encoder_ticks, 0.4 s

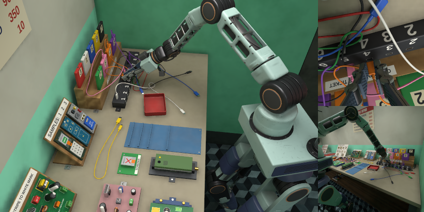R joints 65 61 4 87 99 32 -137, 491 -547 68, 74 -22 -63, 29 96 1, 15. Torso joints 398. Base. Camera 547 647 1044, -13 -69 -71, -98 18 0
2791,2738,2096,3034,3174,2411,491,15,398,0,0,2048

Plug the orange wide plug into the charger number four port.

2790,2766,2095,3018,3182,2408,480,0,398,0,0,2048
